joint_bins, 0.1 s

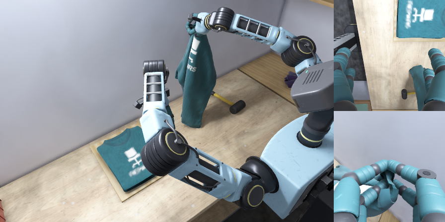R joints 122 11 -98 54 -109 63 -99, 726 -82 1513, 88 -2 -47, 39 -53 75, 0, tips 19 -7 128, 19 3 127, -19 9 130, -19 -9 130. L joints -30 137 44 91 -51 92 31, 470 269 1351, -1 0 -100, 100 -1 -1, 112, tips 19 66 131, 19 -66 131, -19 -66 131, -19 66 131. Torso joints 884. Base. Camera -115 589 2049, 61 -37 -71, -56 -83 -5

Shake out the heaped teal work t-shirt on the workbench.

128 128 128 128 128 128 128 0 128 128 128 128 128 128 128 128 128 128 128 128 128 128 128 128 128 128 128 255 128 128 128 128 128 128 128 128 128 128 128 128 128 128 128 128
